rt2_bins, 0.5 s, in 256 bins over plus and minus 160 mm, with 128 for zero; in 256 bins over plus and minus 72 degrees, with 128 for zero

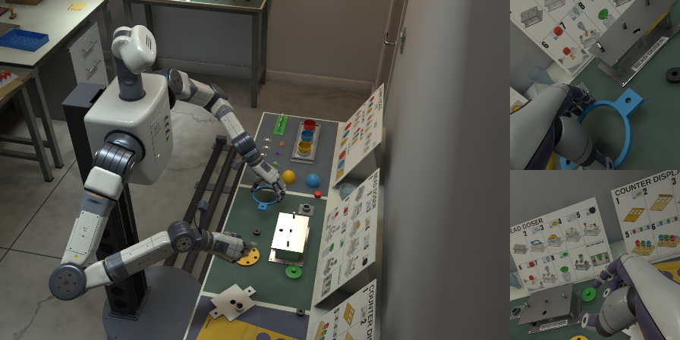R 447 -209 210, 31 75 -59, 92 -38 0, 25, tips 15 19 125, 15 74 125, 6 43 74, -10 40 66, -22 39 60. L 451 169 57, 2 -3 -100, -97 26 -3, 96, tips 15 15 122, 21 -98 125, 4 -99 125, -13 -94 122, -28 -93 108. Base. Camera 667 -1271 1405, -14 75 -64, 98 19 2

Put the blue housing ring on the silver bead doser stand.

0 128 128 128 128 128 128 188 128 128 128 128 128 128 128 128 128 128 128 128 128 128 128 168 67 176 128 128 129 34 128 128 128 128 128 128 128 128 128 128 128 128 128 128 128 128 128 128
